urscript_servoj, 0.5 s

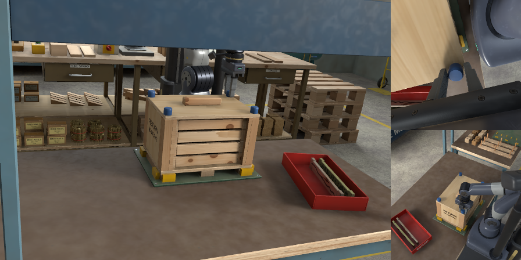R joints -17 -12 120 0 72 -73, 254 61 242, 0 0 -100, -100 -1 0, 32. Torso joints 481. Base. Camera 1649 -642 635, -87 36 -34, 35 93 10
servoj([-0.3017, -0.2168, 2.1021, 0.0022, 1.2530, -1.2759])
rq_move(181)
set_torso([0.481])
set_base([0.000, 0.000, 0.0000])

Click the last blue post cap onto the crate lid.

servoj([-0.3007, -0.2316, 2.0709, 0.0012, 1.3009, -1.2766])
rq_move(77)
set_base([0.000, 0.000, -0.0003])
